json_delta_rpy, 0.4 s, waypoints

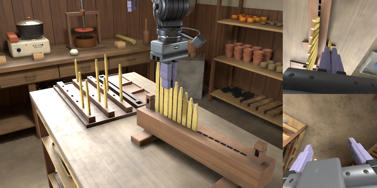R 397 -431 1193, 0 0 -100, 0 -100 0, 94. L -131 804 1113, 1 0 -100, 58 82 0, 6. Base. Camera -267 1495 1376, 27 -88 -39, -96 -29 -1

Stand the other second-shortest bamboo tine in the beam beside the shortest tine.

{"left": {"position": {"x": -83.2, "y": 21.7, "z": -5.7}, "rotation": {"roll": 0.2, "pitch": 0.5, "yaw": 1.6}, "grip": 0.00}}
